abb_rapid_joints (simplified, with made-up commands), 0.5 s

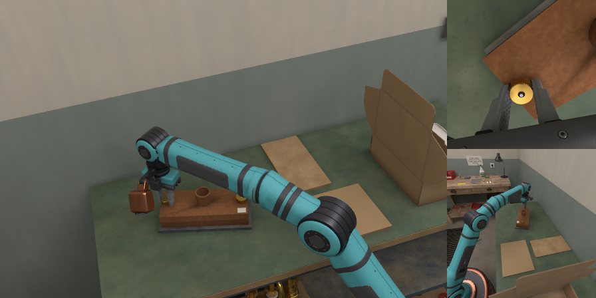R joints -23 34 54 0 92 -99, 903 365 84, 0 0 -100, -84 -54 0, 29. Base. Camera -184 754 1138, 69 -39 -61, -55 -83 -8
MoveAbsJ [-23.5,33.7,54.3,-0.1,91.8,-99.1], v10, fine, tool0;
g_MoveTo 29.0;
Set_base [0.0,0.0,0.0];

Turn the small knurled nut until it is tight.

MoveAbsJ [-23.5,33.7,54.2,0.0,92.0,-26.8], v10, fine, tool0;
g_MoveTo 18.0;
